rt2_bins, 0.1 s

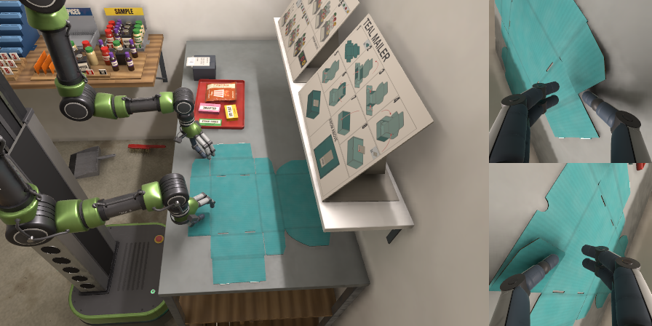R 438 -75 864, 47 47 -75, 53 53 66, 34, tips 0 -26 146, 12 25 146, -12 25 147. L 439 184 858, 47 -46 -76, -54 53 -65, 35, tips 0 27 146, 12 -25 147, -12 -25 147. Base. Camera 517 -656 1806, 6 64 -77, 100 -6 2

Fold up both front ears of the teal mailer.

0 128 128 128 128 128 128 145 128 128 128 128 128 128 128 128 128 128 127 128 128 128 128 184 128 128 128 128 128 128 128 128 128 128 128 128
